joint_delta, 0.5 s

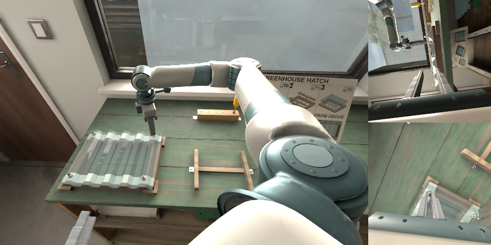R joints 74 54 -81 105 81 -89 -12, 576 -326 89, -1 1 -100, -89 46 2, 11. L joints -12 32 -34 126 -138 7 -114, 440 29 68, 67 -74 1, 0 0 -100, 40. Torso joints 715. Base. Head -45 44. Camera 112 -59 644, 51 -51 -70, -71 -71 0

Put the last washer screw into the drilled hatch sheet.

R487499496495489513497489 B500500500
